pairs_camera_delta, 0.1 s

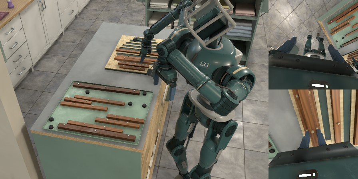R 56 -206 2181, -18 73 66, 24 -61 75, 25. L 127 1 1344, 1 78 63, -50 -54 68, 110. Base. Camera 1297, -1 -78 -63

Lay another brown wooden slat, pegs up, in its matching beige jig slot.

R: position x=+11 y=-20 z=+39 rotation rx=+0.3 ry=-0.1 rz=+0.0 grip=-25 | L: position x=+0 y=+0 z=+0
